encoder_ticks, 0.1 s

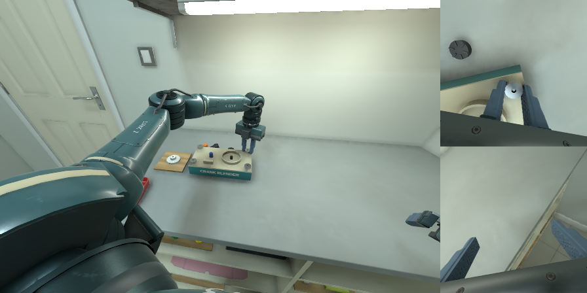R joints 93 52 -85 136 -129 98 -86, 450 -203 153, 69 -18 -70, -26 -96 -1, 110. L joints 99 37 -105 63 -79 84 -153, 590 292 69, 1 0 -100, 5 -100 0, 25. Torso joints 334. Base. Head 39 34. Camera 98 55 441, 65 52 -56, 62 -78 0
3101,2641,1077,3593,575,3167,1075,110,3170,2465,852,2759,1147,3004,312,25,334,0,0,2048,2487,2432

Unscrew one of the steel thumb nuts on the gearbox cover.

3100,2641,1076,3592,574,3167,1075,110,3176,2460,837,2752,1162,2999,628,0,334,0,0,2048,2485,2432
